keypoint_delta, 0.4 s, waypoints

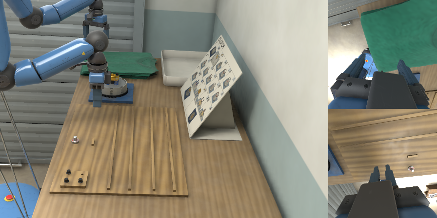R -190 673 1335, 0 100 1, 9 1 -100, 20. L -278 640 1919, 0 100 0, 94 0 -35, 94. Base. Camera 777, 3 46 89, 100 -7 0

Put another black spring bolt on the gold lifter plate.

R488507404477500488523499507 B500500500
